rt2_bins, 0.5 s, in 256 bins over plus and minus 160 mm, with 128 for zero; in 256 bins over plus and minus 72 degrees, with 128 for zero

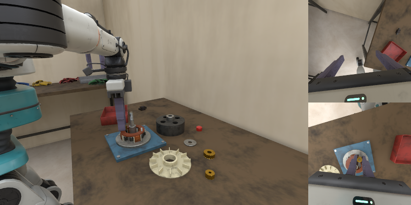R 282 -388 61, 0 0 -100, 71 70 0, 20. L 500 80 240, 0 0 -100, 0 -100 0, 128. Base. Camera -34 -801 292, 74 61 -29, 63 -78 -5

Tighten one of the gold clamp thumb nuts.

0 131 128 128 128 128 36 255 128 128 128 128 128 128 0 128 128 128
